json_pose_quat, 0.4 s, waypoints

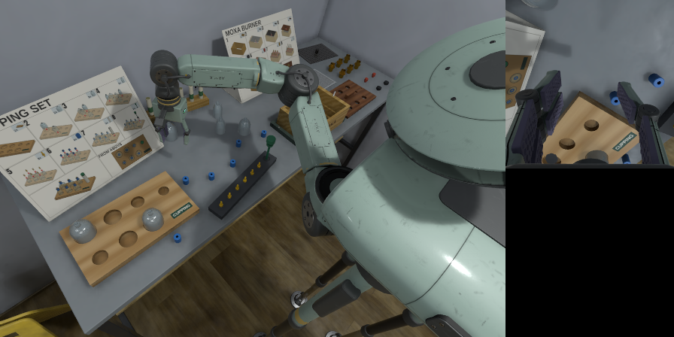R 736 116 952, 0 0 -100, -81 -58 0, 62. Base. Camera 164 408 1610, 39 -48 -79, -68 -73 11
{"arm": {"position": [0.736, 0.116, 0.952], "rotation": [0.000, -0.889, 0.458, 0.001], "gripper": 0.062}, "base": [0.000, 0.000, 0.000]}

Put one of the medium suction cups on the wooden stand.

{"arm": {"position": [0.799, 0.066, 0.948], "rotation": [0.000, -0.815, 0.580, 0.000]}}
